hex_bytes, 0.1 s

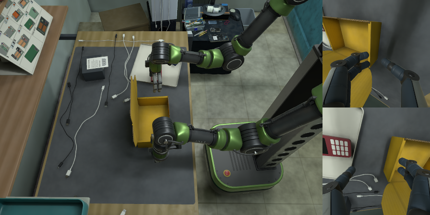R -46 982 729, -7 98 -19, 27 -16 -95, 98, tips 0 -57 146, 12 58 147, -12 58 147. L -35 974 380, -17 89 43, 3 44 -90, 26, tips 0 20 144, 12 -25 146, -12 -21 145. Base. Camera 1890, -1 86 51, 100 1 0

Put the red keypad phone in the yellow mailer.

8357937FC8128317143888008008008008008008008008007E27EF7A58DB7FD7ABBDB800800800800800800800800800800800800
